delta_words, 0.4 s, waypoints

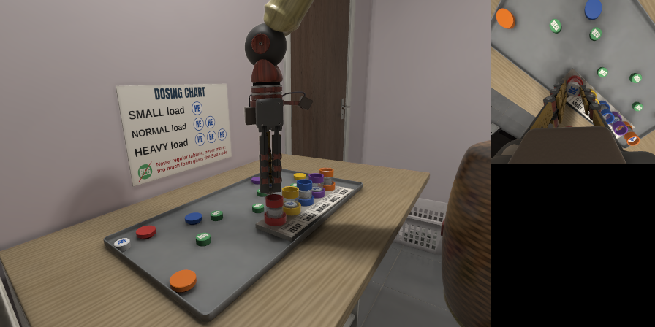R 42 194 566, 0 100 0, -7 0 100, 30. Camera 316, -1 26 97, 100 5 0

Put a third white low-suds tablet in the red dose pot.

R right 10 down 6 away 6 tipaway 0 close 5
